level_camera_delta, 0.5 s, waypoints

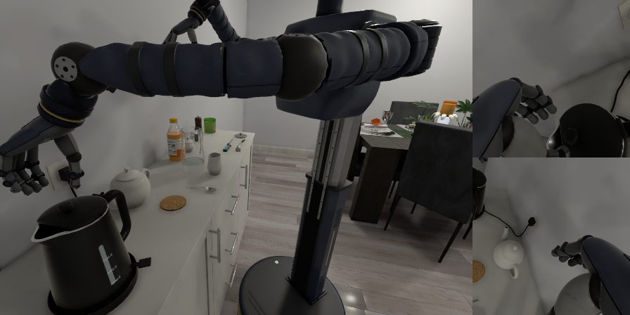R -192 -25 874, 0 100 0, -85 0 -53, 96, tips 15 -12 123, 21 106 124, 4 106 125, -13 107 122, -28 104 102. L -328 206 354, 0 100 0, 100 0 4, 45, tips 15 -17 124, 21 -77 125, 4 -77 126, -12 -78 122, -28 -80 109. Camera 498, 1 39 92, 100 -2 0

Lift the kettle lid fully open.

R501500500 L498504499500500501501t500500500i500500500m500502499r500501500l500501500
